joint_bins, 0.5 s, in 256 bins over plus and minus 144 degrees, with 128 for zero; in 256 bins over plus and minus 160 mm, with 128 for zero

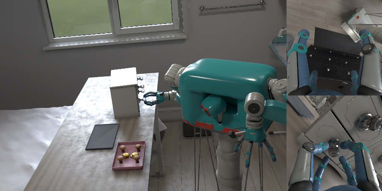R joints -33 -1 110 70 121 -76 -12, -198 -671 82, 64 -77 0, -77 -63 10, 36, tips 0 -25 123, 25 0 123, 0 25 123, -25 0 123. L joints 67 65 -41 125 -81 109 -16, 372 256 272, -1 2 -100, 0 -100 -2, 126, tips 0 73 123, 73 0 123, 0 -73 123, -73 0 123. Torso joints 520. Base. Camera 1484 622 1065, -72 -56 -41, -57 81 -11

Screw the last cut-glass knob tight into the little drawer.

131 129 134 128 123 125 76 53 128 131 128 123 128 127 128 122 127 133 128 128 128 128 128 128 128 128 128 255 128 128 128 128 128 128 128 128 128 128 128 128 128 128 128 128
